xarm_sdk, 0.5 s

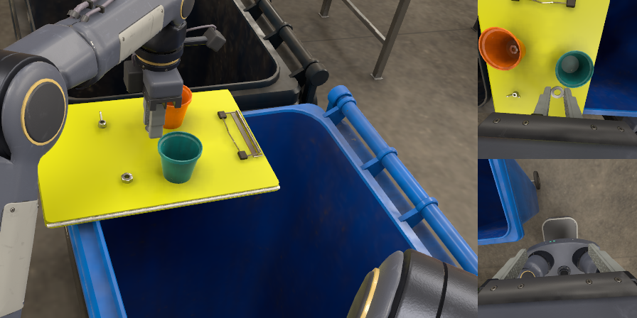R 309 17 1272, 0 0 -100, 0 -100 0, 110. L 366 620 1102, 0 0 -100, 0 -100 0, 23. Camera 159 -51 1698, 36 64 -68, 92 -35 15
right.set_servo_cartesian([308.6, 16.5, 1272.1, 179.9, 0.0, 0.0])
right.set_gripper_position(850)
left.set_servo_cartesian([365.8, 619.8, 1102.1, -179.8, 0.1, -0.1])
left.set_gripper_position(176)

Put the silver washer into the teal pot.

right.set_servo_cartesian([308.8, 16.8, 1271.9, 180.0, 0.0, 0.0])
left.set_servo_cartesian([403.2, 591.0, 1100.6, -180.0, 0.0, -0.1])
left.set_gripper_position(2)
